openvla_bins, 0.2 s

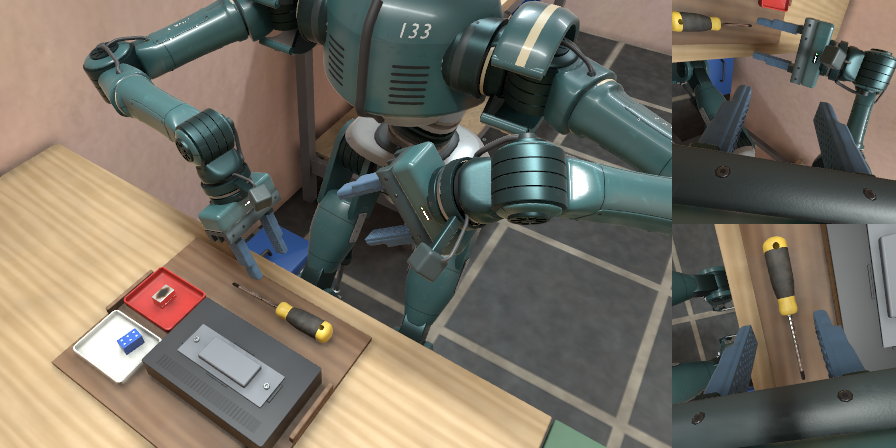R -105 52 828, 33 80 51, -56 60 -58, 50. L 32 -12 636, -65 12 75, -51 -80 -32, 56. Base. Camera 773, 0 -69 -72

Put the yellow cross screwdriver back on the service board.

127 122 124 128 128 128 116 128 128 128 128 128 128 129 128 128 128
